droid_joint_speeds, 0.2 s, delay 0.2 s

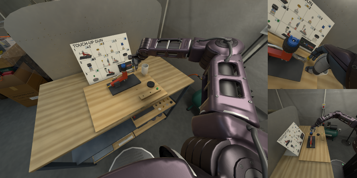R joints 106 47 -111 95 69 -54 60, 595 -189 1013, 2 5 -100, 100 -3 2, 28, tips 13 19 105, 20 58 104, 5 60 105, -8 34 55, -18 33 50. Torso joints 665. Base. Camera 121 -26 1381, 61 -20 -77, -31 -95 0

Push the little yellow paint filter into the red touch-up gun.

[0.00, 0.01, -0.01, 0.01, 0.00, 0.01, 0.00, 0.64, 0.000, 0.000, 0.000, 0.000, 0.005, 0.002, 0.000, 0.000, 0.000, 0.000, 0.000, 0.000, 0.000, 0.000, 0.000, 0.000, 0.000, 0.000, 0.00]
